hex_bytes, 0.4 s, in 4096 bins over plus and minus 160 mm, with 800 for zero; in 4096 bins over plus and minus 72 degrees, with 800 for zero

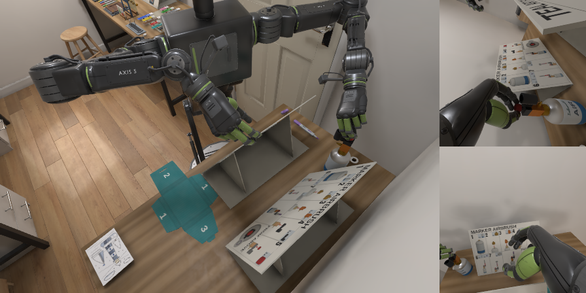R 36 443 383, 62 77 14, 23 0 -97, 40, tips 15 19 124, 24 74 125, 6 74 125, -10 40 66, -21 39 60. L 362 606 471, 33 81 -49, 64 19 74, 7, tips 15 -34 124, 24 -60 126, 6 -53 124, -10 -43 56, -22 -41 51. Base. Camera 825, -7 80 60, 100 9 0

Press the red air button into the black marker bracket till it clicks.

80080080080080080095F80080080080080080080080080080080080080080080080C8098188068037FBFFF800800800800800800800800800800800800800800800800800800
